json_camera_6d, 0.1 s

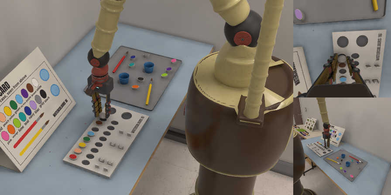R -181 59 1818, -1 76 65, 91 27 -31, 30. Base. Camera 1284, 1 -76 -65
{"arm": {"position": [-0.181, 0.059, 1.818], "rotation": [0.411, -0.590, 0.695, 0.911, 0.274, -0.307], "gripper": 0.030}, "base": [0.000, 0.000, 0.000]}

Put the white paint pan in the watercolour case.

{"arm": {"position": [-0.181, 0.065, 1.824], "rotation": [0.409, -0.590, 0.696, 0.912, 0.274, -0.305], "gripper": 0.026}, "base": [0.000, 0.000, 0.000]}
